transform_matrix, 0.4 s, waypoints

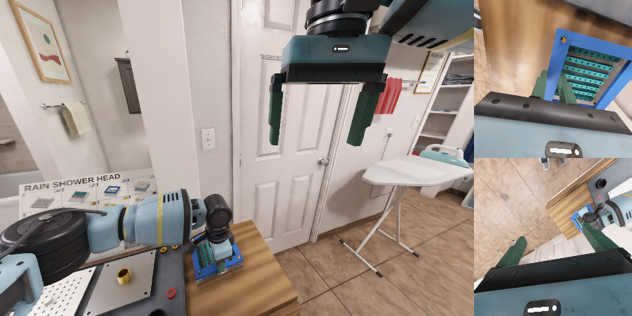R 419 -106 487, 0 0 -100, 0 100 0, 110. L 526 69 45, -1 -1 -100, 91 42 -1, 23. Base. Camera 181 3 544, 93 3 -36, 3 -100 0
right matrix: -1.000 -0.001 0.002 0.419 -0.001 1.000 0.002 -0.106 -0.002 0.002 -1.000 0.487; gripper: 0.110
left matrix: -0.420 0.908 -0.007 0.526 0.908 0.420 -0.007 0.069 -0.003 -0.009 -1.000 0.045; gripper: 0.023
base: 0.000 0.000 0.000

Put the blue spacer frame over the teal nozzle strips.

left matrix: -0.420 0.907 -0.005 0.526 0.907 0.420 -0.007 0.069 -0.004 -0.007 -1.000 0.032; gripper: 0.000
